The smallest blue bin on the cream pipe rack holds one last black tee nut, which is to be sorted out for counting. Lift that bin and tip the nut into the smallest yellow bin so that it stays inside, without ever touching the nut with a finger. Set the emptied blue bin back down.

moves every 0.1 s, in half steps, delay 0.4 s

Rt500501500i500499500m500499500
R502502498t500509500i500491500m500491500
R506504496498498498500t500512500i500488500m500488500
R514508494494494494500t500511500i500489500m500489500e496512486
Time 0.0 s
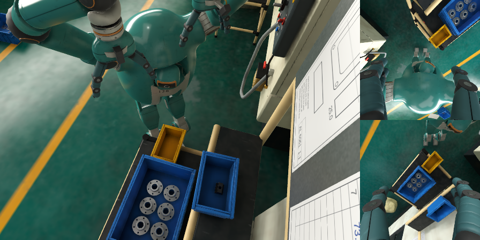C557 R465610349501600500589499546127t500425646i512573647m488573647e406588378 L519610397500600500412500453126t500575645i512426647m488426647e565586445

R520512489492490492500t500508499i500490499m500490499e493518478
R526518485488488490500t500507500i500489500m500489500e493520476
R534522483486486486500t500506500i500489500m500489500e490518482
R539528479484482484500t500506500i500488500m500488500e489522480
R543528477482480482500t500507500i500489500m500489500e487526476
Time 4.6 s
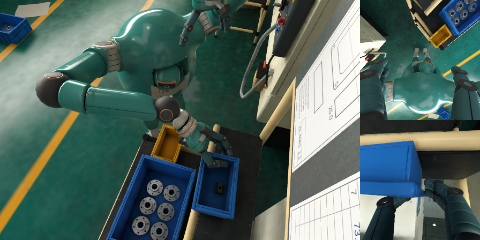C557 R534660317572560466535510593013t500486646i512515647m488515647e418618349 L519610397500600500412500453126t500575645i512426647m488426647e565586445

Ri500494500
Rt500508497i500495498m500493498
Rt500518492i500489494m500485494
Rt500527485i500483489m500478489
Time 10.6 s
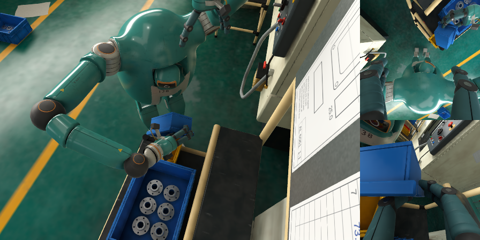C557 R504682351564531570567432470004t500488645i512504645m488513646e404644344 L519610397500600500412500453126t500575645i512426647m488426647e565586445

R495512478520506497500
R496508486514504500500
R498504492508502500500
hold
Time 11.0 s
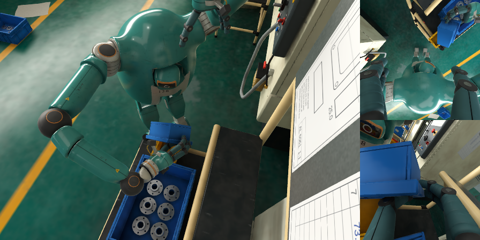C557 R503686344569514571563439451004t500488645i512504645m488514647e405652343 L519610397500600500412500453126t500575645i512426647m488426647e565586445

hold
hold
hold
hold
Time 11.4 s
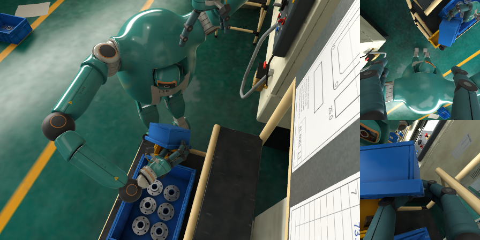C557 R502687342570509571561442446004t500489645i512504646m488514647e406655343 L519610397500600500412500453126t500575645i512426647m488426647e565586445

hold
R500496504496500500500
R502494510490498500500
R504488518482496500500
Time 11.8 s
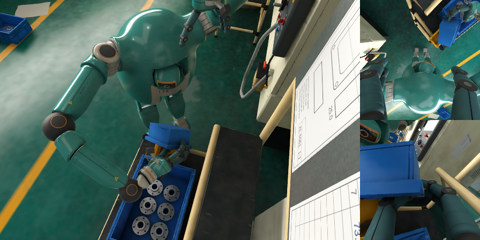C557 R502687342570509570561442446004t500489645i512504646m488514647e406655343 L519610397500600500412500453126t500575645i512426647m488426647e565586445

R507484526476494503500
R507476536468492503500
R507472544462490503500t500525485m500474487
R507468546458490503500
